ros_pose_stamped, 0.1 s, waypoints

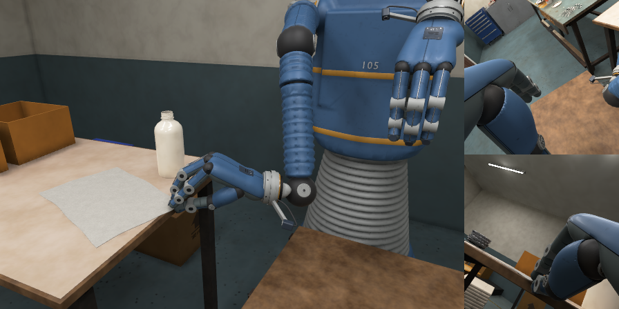R 829 -312 776, 41 -76 -50, 24 -44 87, 0, tips 28 62 200, 38 82 200, 7 82 201, -22 81 194. L 585 157 988, 0 0 -100, -100 0 0, 154, tips 26 17 196, 37 -167 198, 7 -168 200, -22 -169 194. Camera 1422 198 1209, -80 -47 -37, -50 86 -2
right_pose: {position: {x: 0.8285, y: -0.3124, z: 0.7757}, orientation: {x: 0.840, y: 0.211, z: 0.120, w: 0.484}}
right_gripper: {position: 0.0000}
right_thumb: {thumb_x: 0.0277, thumb_y: 0.0615, thumb_z: 0.1995}
right_index: {index_x: 0.0382, index_y: 0.0817, index_z: 0.2004}
right_middle: {middle_x: 0.0070, middle_y: 0.0820, middle_z: 0.2005}
right_ring: {ring_x: -0.0218, ring_y: 0.0810, ring_z: 0.1939}
left_pose: {position: {x: 0.5850, y: 0.1572, z: 0.9880}, orientation: {x: 0.707, y: -0.707, z: -0.001, w: 0.001}}
left_gripper: {position: 0.1536}
left_thumb: {thumb_x: 0.0265, thumb_y: 0.0173, thumb_z: 0.1964}
left_index: {index_x: 0.0371, index_y: -0.1671, index_z: 0.1985}
left_middle: {middle_x: 0.0071, middle_y: -0.1677, middle_z: 0.1996}
left_ring: {ring_x: -0.0221, ring_y: -0.1686, ring_z: 0.1937}

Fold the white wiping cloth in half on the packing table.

right_pose: {position: {x: 0.8344, y: -0.3229, z: 0.7825}, orientation: {x: 0.858, y: 0.214, z: 0.111, w: 0.453}}
right_thumb: {thumb_x: 0.0300, thumb_y: 0.0957, thumb_z: 0.1861}
right_index: {index_x: 0.0360, index_y: 0.0632, index_z: 0.1928}
right_middle: {middle_x: 0.0080, middle_y: 0.0716, middle_z: 0.1957}
right_ring: {ring_x: -0.0218, ring_y: 0.0817, ring_z: 0.1939}
left_pose: {position: {x: 0.5844, y: 0.1578, z: 0.9880}, orientation: {x: 0.707, y: -0.707, z: -0.001, w: 0.000}}
